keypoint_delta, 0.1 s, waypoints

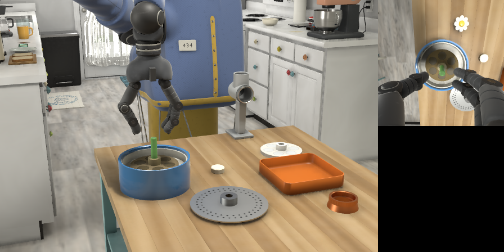R -99 375 1177, 0 100 0, 97 0 26, 54, tips 0 -39 176, 15 38 178, -15 38 178. Camera 538, 0 31 95, 100 1 0

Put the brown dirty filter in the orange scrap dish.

R500536499511501504489501498t500506500i500494500m500493500
